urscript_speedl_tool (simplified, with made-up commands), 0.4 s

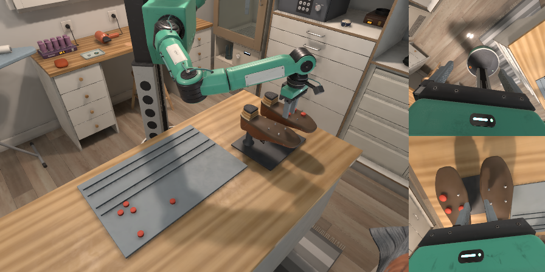R 321 595 825, 0 100 0, -72 0 -69, 34. L 232 426 1557, 0 100 0, -12 0 -99, 110. Base. Camera 797, 0 65 76, 100 0 0

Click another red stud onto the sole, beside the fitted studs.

right: speedl(in_tool([-0.051, 0.237, 0.010, 0.00, 0.00, 0.00]), a=5)
right: rq_move(177)
left: speedl(in_tool([0.001, -0.001, 0.000, 0.00, 0.00, 0.00]), a=5)
left: rq_move(0)
set_base([0.000, 0.000, 0.000])
